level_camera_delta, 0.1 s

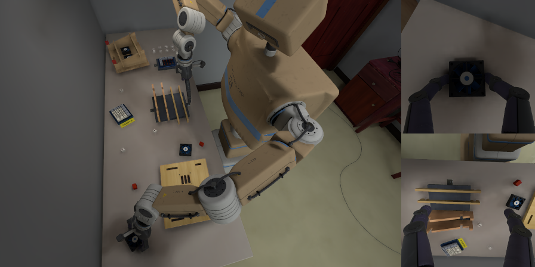R -43 629 635, 0 100 0, 24 0 -97, 126, tips 0 -74 146, 0 74 147. L -218 825 24, -35 89 -30, -65 0 76, 56, tips 0 35 146, 0 -38 147. Base. Camera 841, 4 85 52, 100 -4 0

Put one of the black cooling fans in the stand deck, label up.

R500500500i500500500 L500498500500500500483t500487497i500521496 B500500500
